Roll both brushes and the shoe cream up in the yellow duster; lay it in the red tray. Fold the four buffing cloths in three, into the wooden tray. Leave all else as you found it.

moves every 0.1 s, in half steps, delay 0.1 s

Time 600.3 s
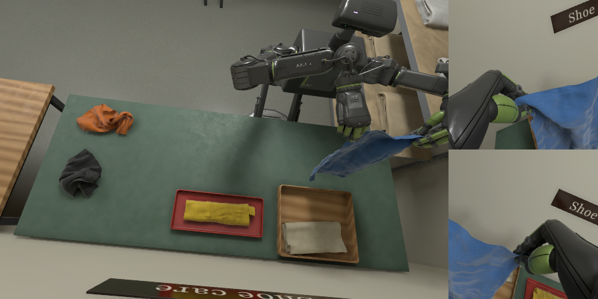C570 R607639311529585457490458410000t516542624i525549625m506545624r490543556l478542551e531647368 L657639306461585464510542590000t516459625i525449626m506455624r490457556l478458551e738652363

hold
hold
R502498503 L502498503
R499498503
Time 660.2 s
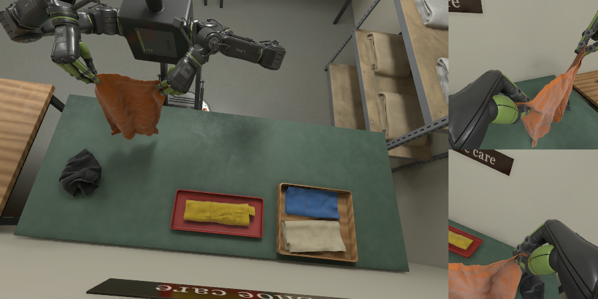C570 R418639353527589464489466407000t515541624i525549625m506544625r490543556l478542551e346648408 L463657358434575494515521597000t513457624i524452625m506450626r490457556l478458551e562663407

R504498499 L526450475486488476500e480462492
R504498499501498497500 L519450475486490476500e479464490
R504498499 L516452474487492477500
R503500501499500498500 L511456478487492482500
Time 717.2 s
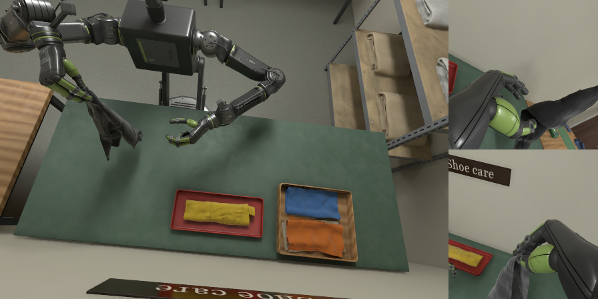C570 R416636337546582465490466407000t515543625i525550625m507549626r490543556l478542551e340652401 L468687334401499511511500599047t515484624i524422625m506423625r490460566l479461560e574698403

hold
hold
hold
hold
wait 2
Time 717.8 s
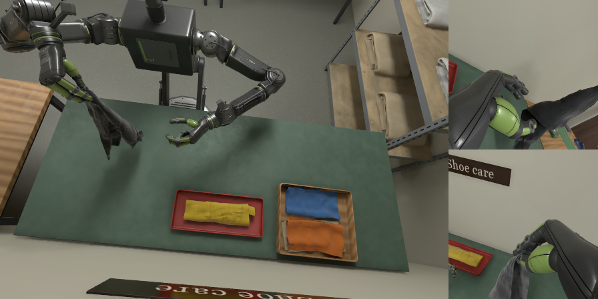C570 R416636337546582465490466407000t515543625i525550625m507549626r490543556l478542551e340652401 L468687334401499511511500599047t515484624i524422625m506423625r490460566l479461560e574698403

hold
hold
R498498504503506498500
R497496502505512497500
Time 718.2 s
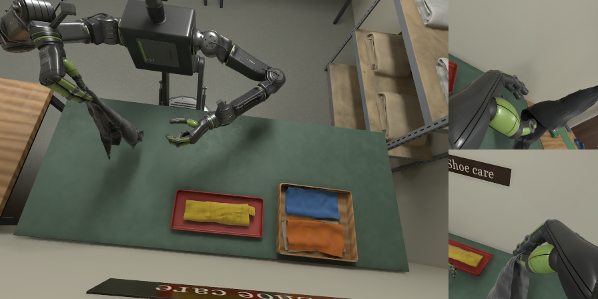C570 R416637337546582465489466406000t515543625i525550625m507549626r490543556l478542551e340651401 L468687334401499511511500599047t515484624i524422625m506423625r490460566l479461560e574698403

R498496501507516495500e511480502
R499498498509520496500
R497498499509522496500
R497496499509524496500 L499498503
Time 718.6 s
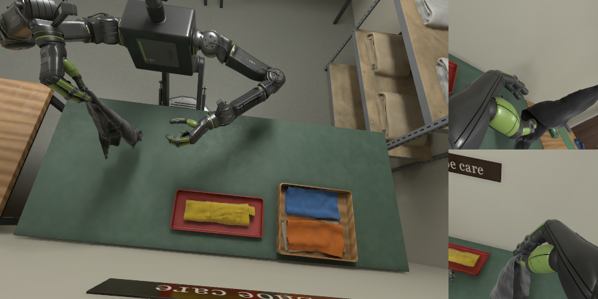C570 R416637336544583465476473407000t515543625i525550625m507549626r490543556l478542551e343647401 L468687334401499511511500599047t515484624i524422625m506423625r490460566l479461560e574698403

R497496499512526496500
R497498499512526496500
R497498499511524495500
R496498498511524495500
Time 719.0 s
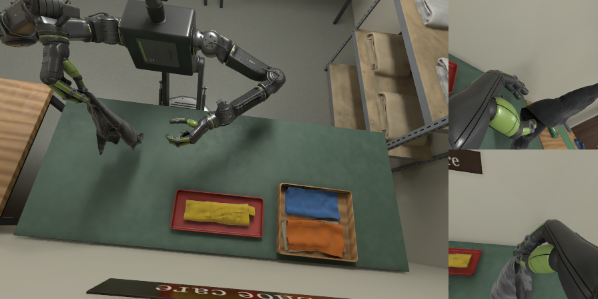C570 R415636336540584464458482411000t515543625i525550625m507549626r490543556l478542551e348643399 L468687334401499511511500599047t515484624i524422625m506423625r490460566l479461560e574698403

R497498499511526495500
R497496499511526495500
R497496499511524495500
R497498499511524495500e526478499
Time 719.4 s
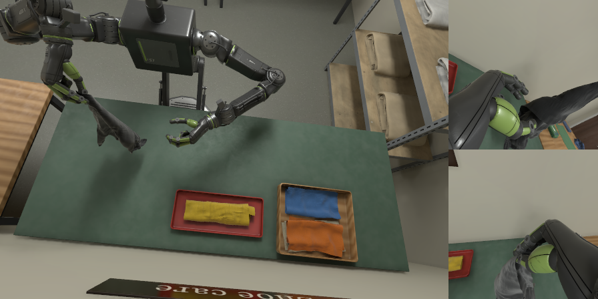C570 R415636335537586464441492420000t515543625i525550626m507549626r490543556l478542551e354638398 L468687334401499511511500599047t515484624i524422625m506423625r490460566l479461560e574698403

R496498498512526496500e527472503
R494498499512526496500e527468508
R497498499511524495500e528468512
R497496499509524496500e529470514
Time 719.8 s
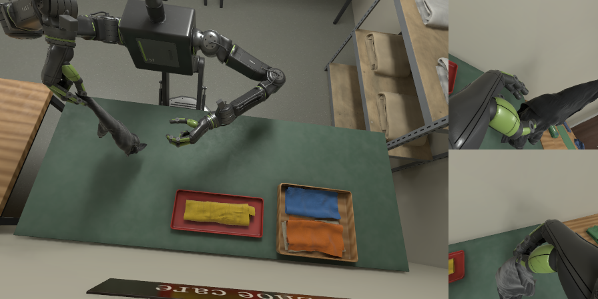C570 R415637334533588466427501432000t515543625i525550626m507549626r490543556l478542551e360632400 L468687334401499511511500599047t515484624i524422625m506423625r490460566l479461560e574698403

R494496499509524496500e532472512
R494496499511526495500e533474509
R496498498511526495500e535474508
R496498498511524495500e537476508
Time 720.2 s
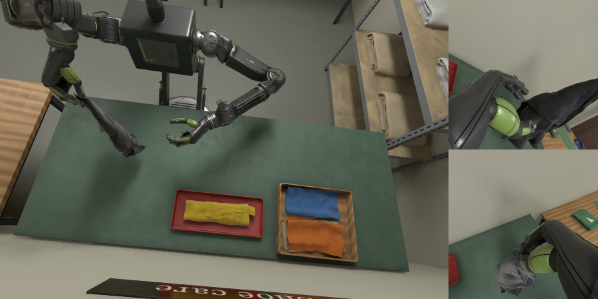C570 R414636333530590467415509448000t515543625i525550626m507549626r490543556l478542551e367626402 L468687334401499511511500599047t515484624i524422625m506423625r490460566l479461560e574698403

R496496498511522495500e537480508
R496496501509522496500e536482507
R496496501508520497500e533484506
R496498501508518497500e532488504
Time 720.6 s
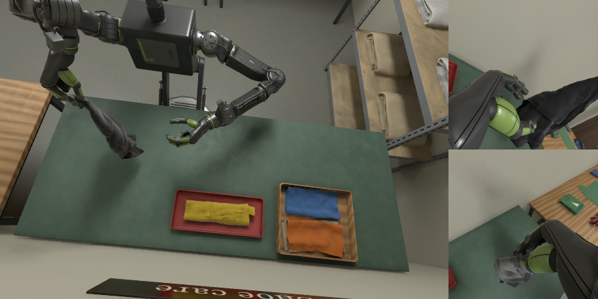C570 R414636332528591470408516464000t515543625i525550626m507549626r490543556l478542551e375621404 L468687334401499511511500599047t515484624i524422625m506423625r490460566l479461560e574698403

R497498499507516495500
R498498501505512497500
R497498502504510499500
R497498502503508498500
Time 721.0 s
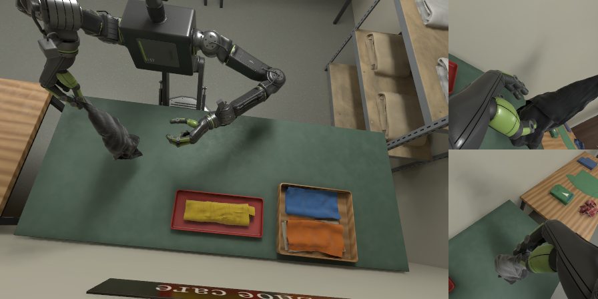C570 R413636331527592471405519475000t515543625i525550626m507549626r490543556l478542551e380621403 L468687334401499511511500599047t515484624i524422625m506423625r490460566l479461560e574698403

hold
hold
hold
hold
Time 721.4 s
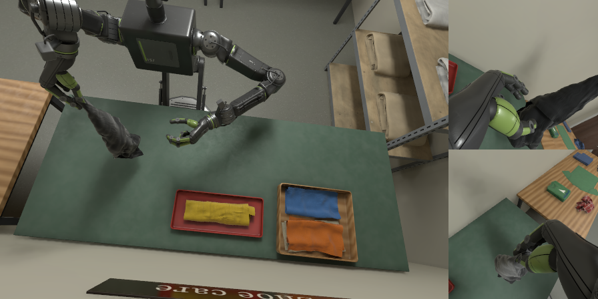C570 R413636331527592471405521477000t515543625i525550626m507549626r490543556l478542551e380621402 L468687334401499511511500599047t515484624i524422625m506423625r490460566l479461560e574698403

R497498502
R495498503
hold
hold
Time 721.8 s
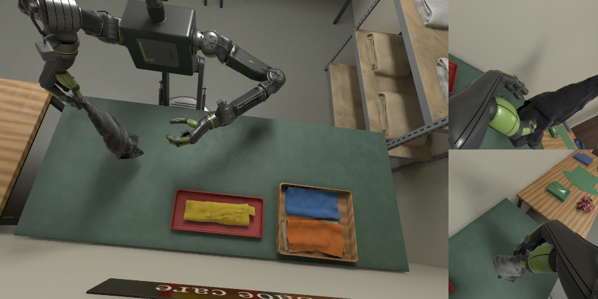C570 R413636331527592471405520477000t515543625i525550626m507549626r490543556l478542551e380621403 L468687334401499511511500599047t515484624i524422625m506423625r490460566l479461560e574698403

hold
hold
hold
hold
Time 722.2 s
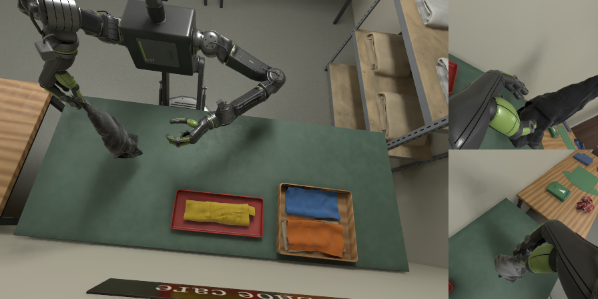C570 R413636331527592471405520477000t515543625i525550626m507549626r490543556l478542551e380621403 L468687334401499511511500599047t515484624i524422625m506423625r490460566l479461560e574698403

hold
hold
hold
hold
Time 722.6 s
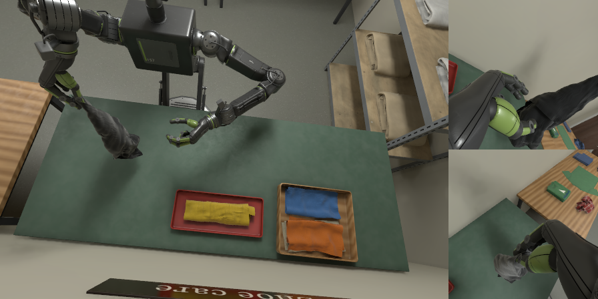C570 R413636331527592471405520477000t515543625i525550626m507549626r490543556l478542551e380621403 L468687334401499511511500599047t515484624i524422625m506423625r490460566l479461560e574698403

hold
hold
hold
hold
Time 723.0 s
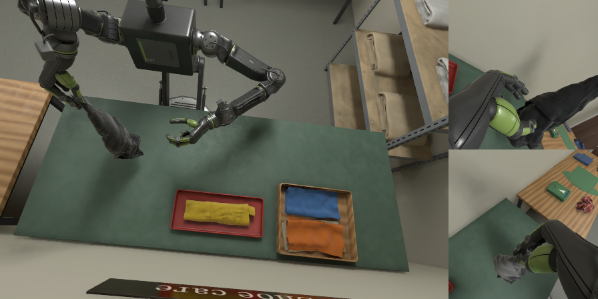C570 R413636331527592471405520477000t515543625i525550626m507549626r490543556l478542551e380621403 L468687334401499511511500599047t515484624i524422625m506423625r490460566l479461560e574698403

hold
hold
hold
hold
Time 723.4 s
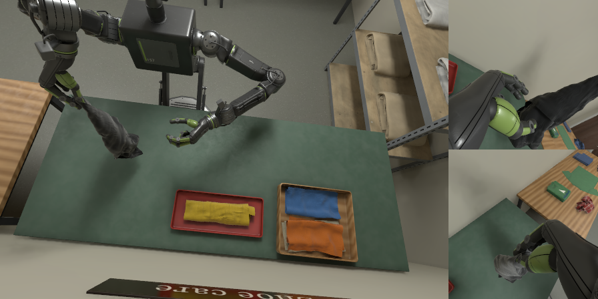C570 R413636331527592471405520477000t515543625i525550626m507549626r490543556l478542551e380621403 L468687334401499511511500599047t515484624i524422625m506423625r490460566l479461560e574698403

hold
hold
hold
hold
Le497512499
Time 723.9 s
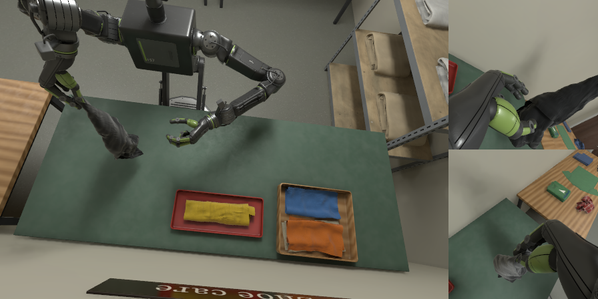C570 R413636331527592471405520477000t515543625i525550626m507549626r490543556l478542551e380621403 L468687334401499511511500599047t515484624i524422625m506423625r490460566l479461560e574698403

Le496524501
Le494528502
Le491532501
Le491536501
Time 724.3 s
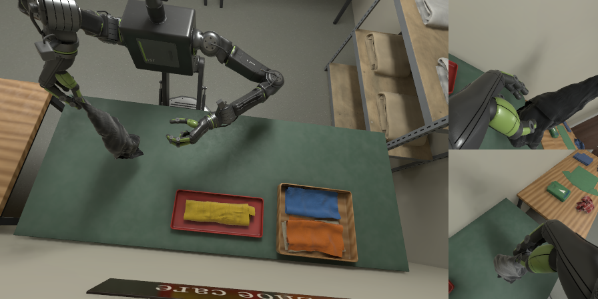C570 R413636331527592471405520477000t515543625i525550626m507549626r490543556l478542551e380621403 L468687334401499511511500599047t515484624i524422625m506423625r490460566l479461560e572704403

Le488540501
Le483546500
R498496504500502500500 L497496502e480548499
R498498504498508501500 L491492501502494499500e491522497
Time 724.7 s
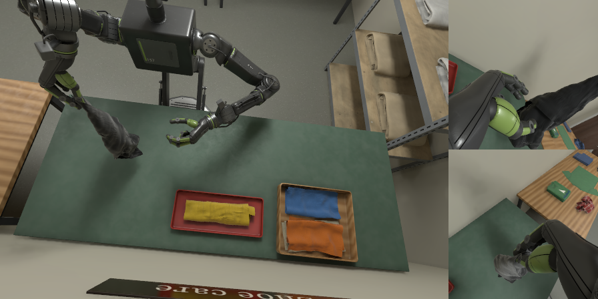C570 R413636331527592471405520477000t515543625i525550626m507549626r490543556l478542551e380621403 L468687334401499511511500599047t515484624i524422625m506423625r490460566l479461560e569713403

R497498502497514502500 L485484503501490497500e498494490
R497498502494518502500 L477478506499488498500
R499498503494522502500 L473476507499486498500
R499498503494526502500e524494503 L470474506501484497500
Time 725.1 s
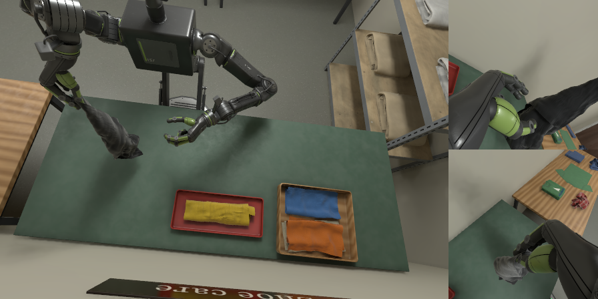C570 R413636331522591466403519487000t515543625i525550626m507549626r490543556l478542551e383621402 L465684334400501504504500600047t515484624i524422625m506423625r490460566l479461560e567713400

R497498502492526503500m497480487 L469474504501482497500
R497498502492526503500e528490509 L470476506501480497500
R497498502492526503500 L470478506501480497500
R501496504492524503500 L469478507499482498500
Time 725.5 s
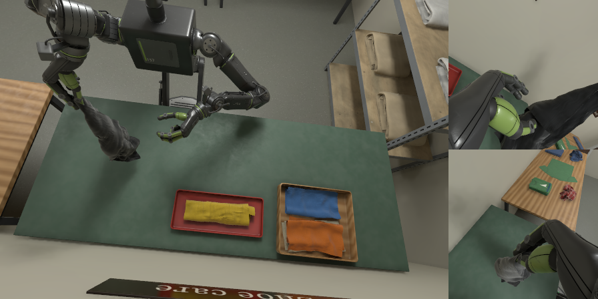C570 R412636330513590457402517506000t515543625i525550625m506548626r490543556l478542551e389619404 L458679334401503490490499600047t515484624i524422625m506423625r490460566l479461560e557722392

R499498503492524503500 L467480508501482497500
R498500501492526503500e533500499 L466482511501480497500
R498500501492526503500e539496504 L467484513501476497500
R499496503492526503500e541498506 L467486516501474497500
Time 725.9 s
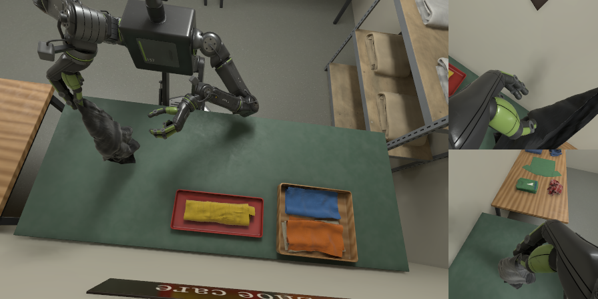C570 R412637330502587451404515524000t515543625i525550625m506548626r490543556l478542551e395618404 L452675335403505475475499597047t515484624i524422625m506423625r490460566l479461560e543726382

R499496503494526502500e544502504 L465486519501474497500
R499500503494526502500e544504501 L464486522501474497500
R499498503492524503500e543504502 L464488522502474499500
R499498503492522503500e544508501 L467490523502476499500
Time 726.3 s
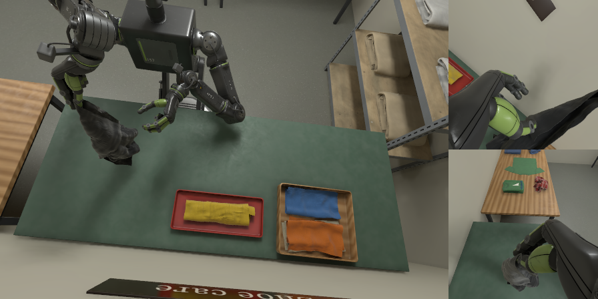C570 R412637330490585448410515542000t515543625i525550625m506548626r490543556l478542551e405619405 L445672338410506456456500590047t515484624i524422625m506423625r490460566l479461560e524724372

R499498503494522502500e543512499 L470490523501478497500
R499498503494518502500e538510498 L473492521501480497500
R499498503494514502500 L476494519502484499500
R499500503496508501500 L480496516502488499500e460474484
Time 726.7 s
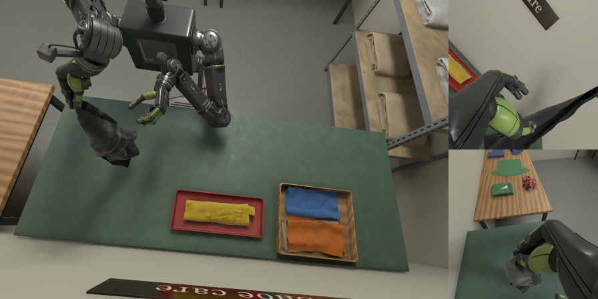C570 R412636329481582446417516554000t515543624i525550625m506548626r490543556l478542551e413620405 L439671342418508443442500582047t515484624i524422625m506423625r490460566l479461560e509720366

L485496513502490499500e477472484
L493496507e489482491
hold
hold
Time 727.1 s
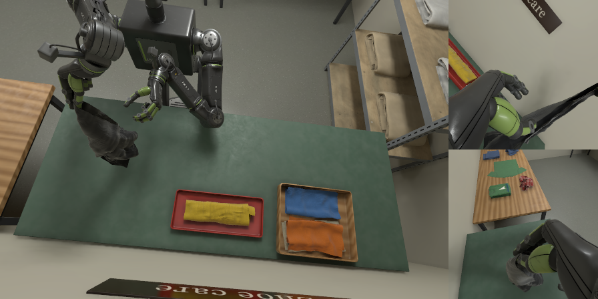C570 R412637329479581445419517555000t515543624i525550625m506548626r490543556l478542551e413620405 L436670344422508438438499578047t515484624i524422625m506423625r490460566l479461560e505716364

hold
hold
hold
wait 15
L489492498498490501500t500495500i500505500m500505500
